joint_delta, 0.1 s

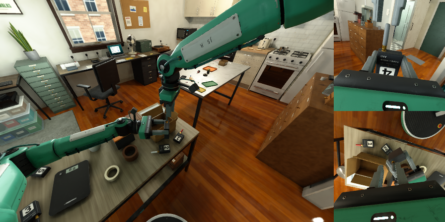R joints 143 5 -136 101 -34 58 167, 519 -15 386, 0 -1 -100, -93 37 0, 29. L joints 56 47 -74 113 -23 28 -91, 499 4 305, -1 -100 1, -100 1 0, 54. Torso joints 659. Base. Head 0 40. Camera 140 2 710, 76 0 -65, 0 -100 0

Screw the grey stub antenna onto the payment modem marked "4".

R494544489512469510429500 L493525507500501526496491 E501500
